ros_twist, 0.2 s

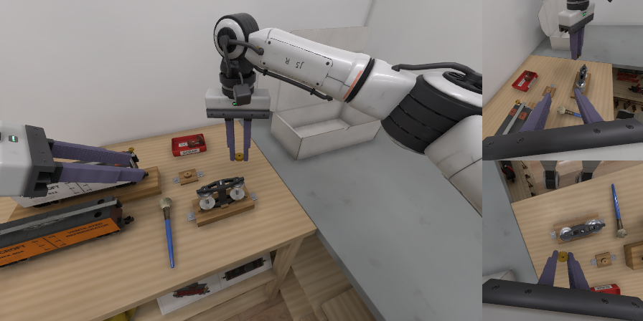R 525 -18 141, 0 -1 -100, 10 100 -1, 23. L 433 205 197, 50 -58 -64, -75 -66 1, 56. Base. Camera 154 -4 452, 75 -4 -67, -5 -100 0

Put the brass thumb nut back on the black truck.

right_twist: {linear: {x: -0.169, y: 0.137, z: 0.009}, angular: {x: 0.03, y: 0.00, z: 0.59}}
right_gripper: {position: 0.000}
left_twist: {linear: {x: 0.000, y: 0.000, z: 0.000}, angular: {x: 0.00, y: 0.00, z: 0.00}}
left_gripper: {position: 0.056}
cmd_vel: {linear: {x: 0.000, y: 0.000}, angular: {z: 0.00}}
